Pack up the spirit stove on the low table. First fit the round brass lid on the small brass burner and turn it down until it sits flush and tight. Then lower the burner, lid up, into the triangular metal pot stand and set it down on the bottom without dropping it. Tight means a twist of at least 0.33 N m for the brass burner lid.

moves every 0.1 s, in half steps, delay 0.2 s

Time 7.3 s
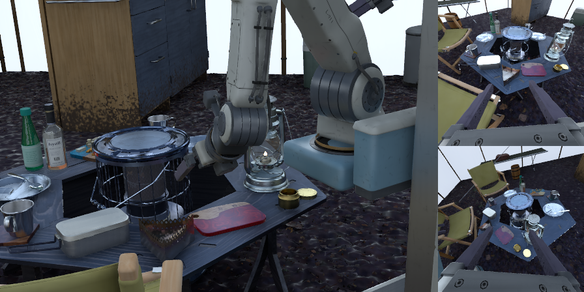C519 R569550615419556514533525591080e638480543 L487600510468558575589490545080e523493476

hold
R499510502 L501502509497504497500
R501526504499496502500 L501506523493510496500
R501550509499494504500 L504510547486520491500
R502572513498492506500 L505514569478528489500
R503586516498492508500 L512518586473534485500
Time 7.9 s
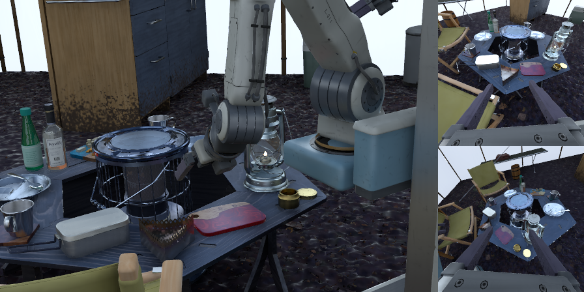C519 R569553616418556513532526591080e637480546 L487600513473560575590490541080e522492478

R503594516498492508500 L517520598469536486500
R505598512498492508500 L525522605467536485500
R505600512498492506500 L534522612466536487500
R505600510500494506500 L542524617466536489500
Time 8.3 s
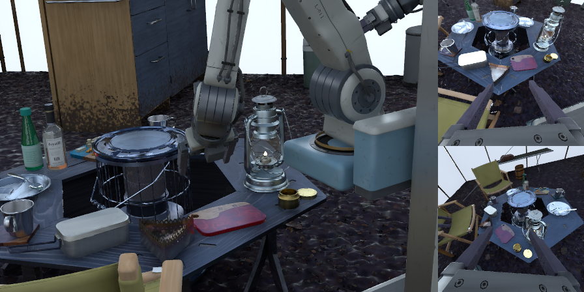C519 R569567618415553508527528592080e633481562 L489604527491573568596487526080e521489492

R506600508500494506500 L551526621465534491500
R504600506502494507500 L559530624466534495500
R503602503501496509500 L565532624467532498500
R501600503503496509500 L570534621470530501500
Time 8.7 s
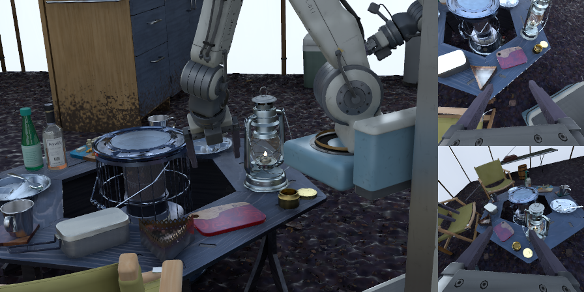C519 R570584619413549505522529593080e631486582 L498608547509586551599485508080e522487508

R502602501504498508500 L575536619472530502500
R503600499506498506500 L580538616474528502500
R504600495506500506500 L583540613475528505500
R505600491508500507500 L589542608477526505500
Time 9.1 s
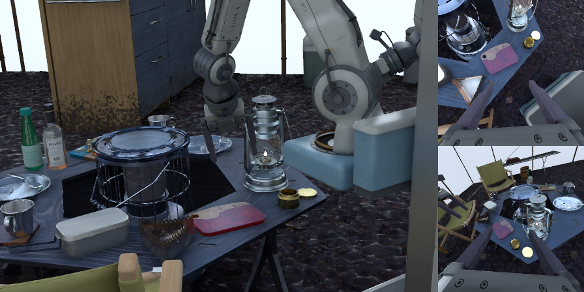C519 R570598620411546504519528594080e629497601 L507613563514592537599486497080e525488523

R506600487508502507500 L592544605479524508500
R508598482510502507500 L595546602480524508500
R509598478510504507500 L599548599482522509500
R508596475511504506500 L599550597486522510500
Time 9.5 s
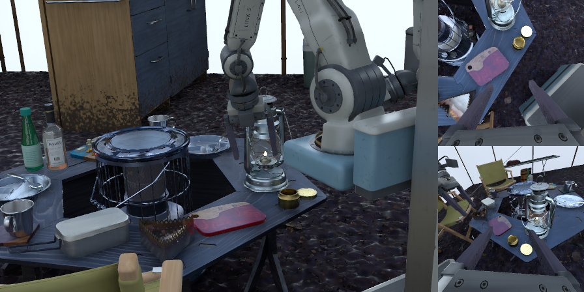C519 R571613618409542507519525595080e628513617 L521620579515596523598488485080e530492540

R509596473511506506500 L599552597488520511500
R507596473513506506500 L597554598491520510500
R505596472513508506500 L594558600491520508500
R502596473515508505500 L588564600491520508500
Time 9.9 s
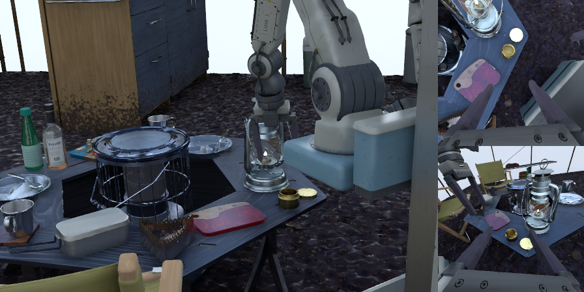C519 R572628614408538511520520596080e629533628 L536628594511598514596493474080e539499555

R497598476516508503500 L579568601491518508500
R492598479518508504500 L568574604493518510500
R489598482520510504500 L556580606493518510500
R484594484520510504500 L542584604493518510500
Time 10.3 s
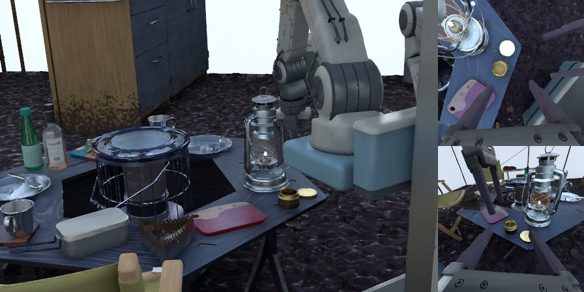C519 R572643610408534518524513596080e627556633 L549638610508599507593495464080e548511569

R481586488518508504500 L530584596491516510500
R482572492516506503500 L518574581493514510500
R485556493514504502500 L510562562495510509500
R489538496 L503542543498506508500
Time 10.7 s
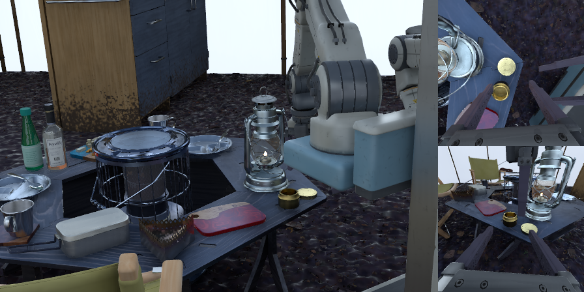C519 R569656608408530525528504596080e620576631 L554651625503600502590498456080e553528580

R492522498506502502500 L500526525
R496512499 L500512513499502502500
hold
hold
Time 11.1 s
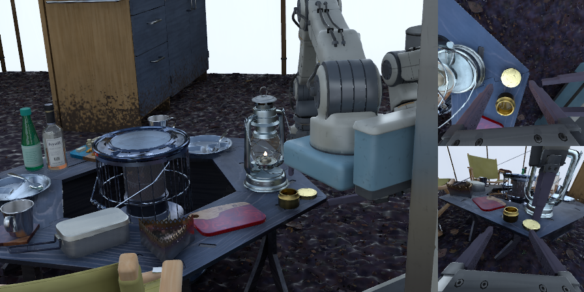C519 R568661608408528528529500596080e617582629 L555657630500600500589500454080e555536583

hold
hold
R498500499500500500497 L500516500
R496500501500500500493 L501532498
R494500500 L501552498
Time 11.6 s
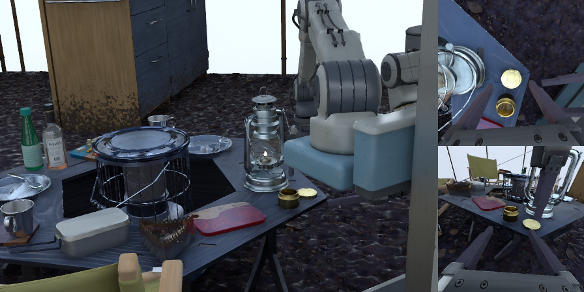C519 R568662608408528528529500596079e617583629 L555657630500600500588500453080e555537583

R494500500500500500497 L501560498
R494500500 L500554500
L500544500
L500528500
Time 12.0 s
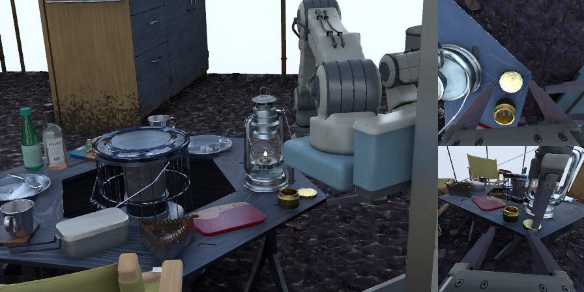C519 R567662608408528528529500596070e615583629 L555665630500600500588500453080e555543585

R498498499 L500518500
hold
hold
hold
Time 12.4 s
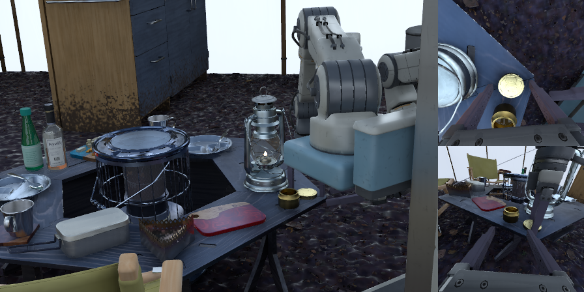C519 R566662608408528528529500596070e614582628 L555669630500600500588500453080e555547586

L500500500500500500460
L500500500500500500460
L500500500500500500460
L500500500500500500490
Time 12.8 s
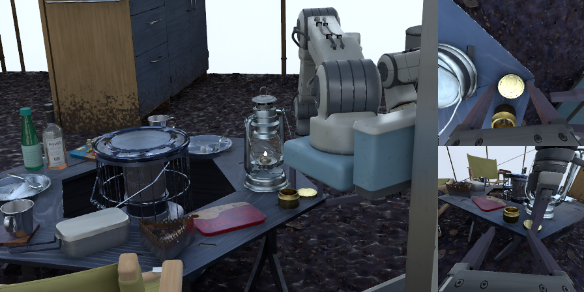C519 R566662608408528528529500596070e614582628 L555669630500600500588500453057e555547586

L500500500500500500490
L500500500500500500490
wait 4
L500482500
R496502501 L499462497
R482506505 L494436494501500503500
R463510511 L486424485
R442514517 L469432467501500504500
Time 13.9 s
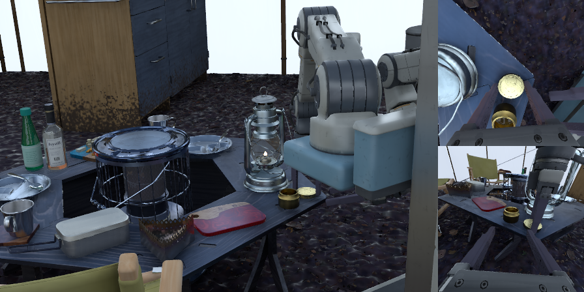C519 R566662608408528528529500596070e613582628 L555666630500600500588500453057e555543585

R428518521 L451452449501500504500
R421520525 L441476435503500505500
R416520526 L439492434503500505500
R416516526 L449502444503500505500
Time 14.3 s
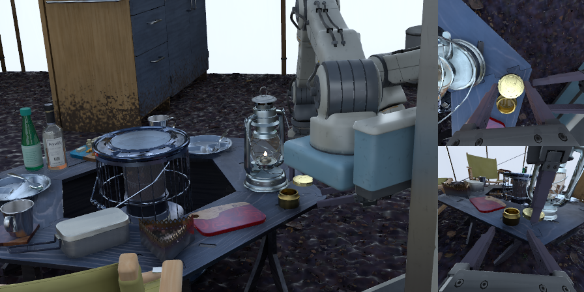C519 R557664610408528528529500596070e600582623 L550657625498600501588502453057e552532581

R419514524 L462508461503500505500
R431508520 L476510476
R445506516 L489508488
R465502510 L496504494499500502500
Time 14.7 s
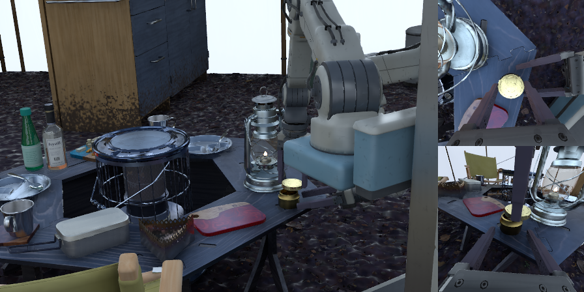C519 R545667614408527528529500596070e588580617 L542657617496600503588505453057e548529580

R479502506
hold
hold
hold
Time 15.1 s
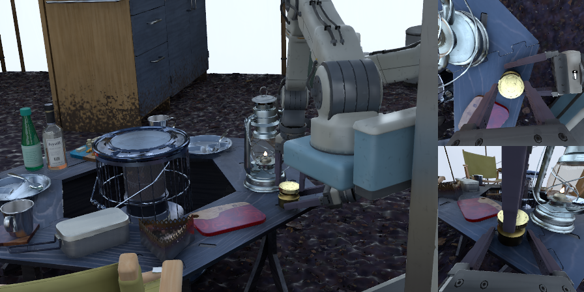C519 R539667616408528528529500596070e585579614 L541658616495600503588506454057e548529580

R500500500500500500460
R500500500500500500460
R500500500500500500460
R500500500500500500490
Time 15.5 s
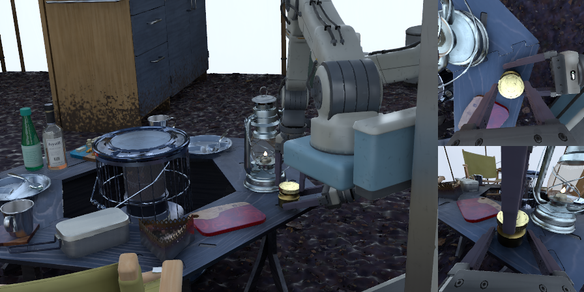C519 R539667616408528528529500596058e585579614 L541658616494600503588506453057e548529580

R500500500500500500490 L500500500
R500500500500500500490
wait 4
L500504500
L500510500
L500512500
L500512500
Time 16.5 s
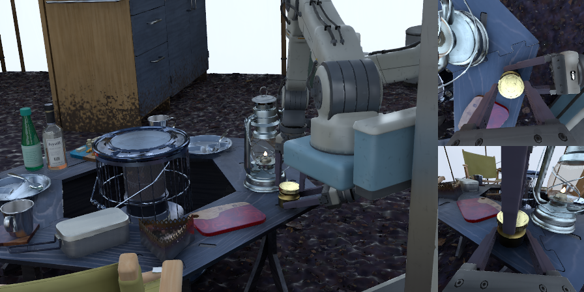C519 R539667616408528528529500596058e585579614 L541658616494600503588506453057e548529580

L499510502
L497508501
L495506503501500498500
L495506503499500496500
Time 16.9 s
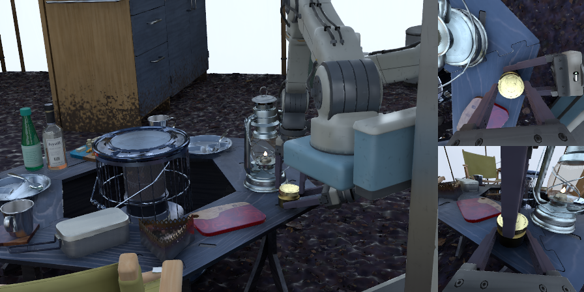C519 R539667616408528528529500596058e585579614 L541660616494600503588506453057e548531581

L495506503496500492500
L497506501495500490500
hold
L500504500
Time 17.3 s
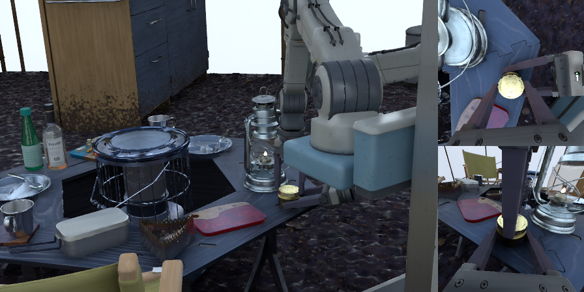C519 R539667616408528528529501596058e585579614 L541660616498600501588502453057e546532581

hold
hold
hold
hold
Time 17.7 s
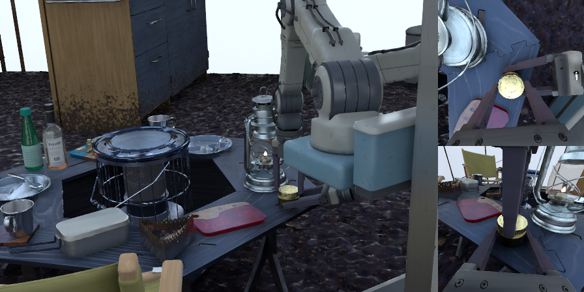C519 R539668616408528528529501596058e585579614 L541660616499600501588501453057e546532581

L500502500498510499500
L501502498498546499500
L501502498498584499500
L501502498498612499500
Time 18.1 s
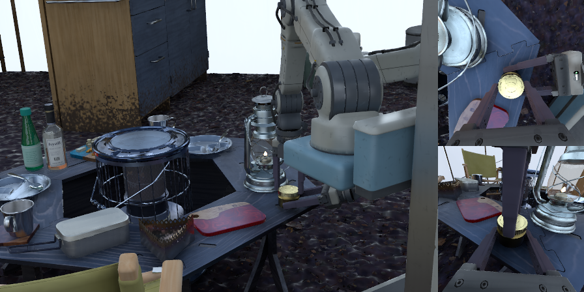C519 R539668616408528528529501596058e585579614 L541660616500600500586501449057e546532581

L501500498498626499500
L501500498500630500500
L500500500500632500500
L500502500500632500500
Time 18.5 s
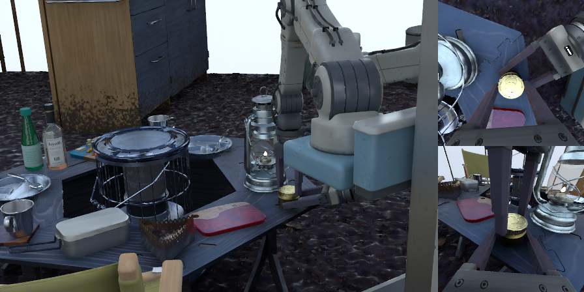C519 R539668616408528528529501596058e585579614 L541660616500600500548500413057e546532581

L498500499500632500500
L498500499500632500500
L498500499500632500500
L499500502500634500500
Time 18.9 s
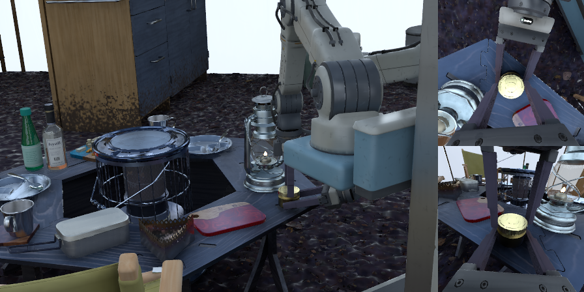C519 R539668616408528528529500596058e585579614 L541661615500600500481500402057e545532581

L499502502502634501500
L499502502502634501500
L499502502502632501500
L499502502502632501500
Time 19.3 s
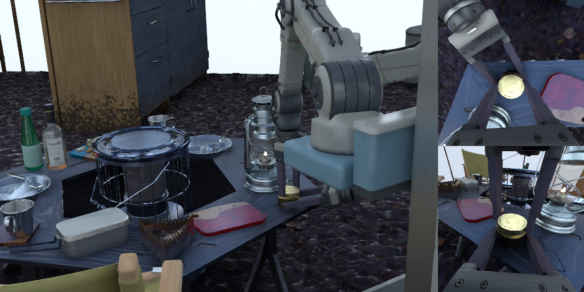C519 R539668616408528528529500596058e584579614 L541661615500600499422500437057e545532581

L499502502502632501500
L499504502503634499500
L499504502501634498500
L499504502501632498500
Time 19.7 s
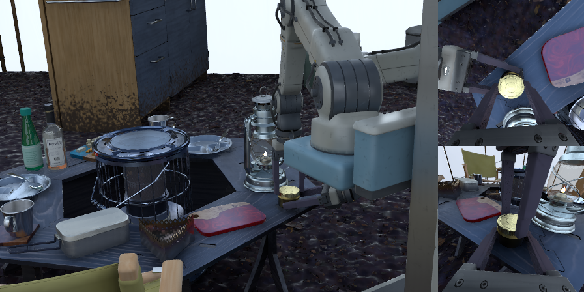C519 R539668616408528528529500596058e585579614 L541661615500600499400500501057e546532581

L499504502500632500500
L501504503502632501500
L501504503503628499500
L501506503501620498500
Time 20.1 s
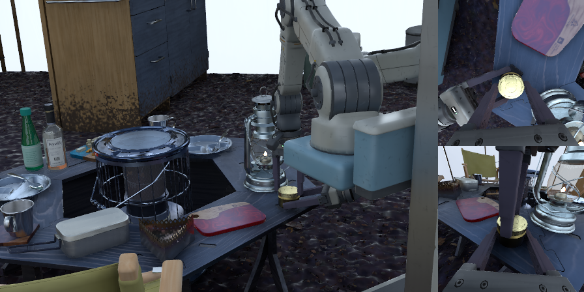C519 R539668616408528528529500596058e585579614 L541661615500600499424500565057e545533581

L501506503501606498500
L501506503500590500500
L502504501502578501500
L502506501502572501500
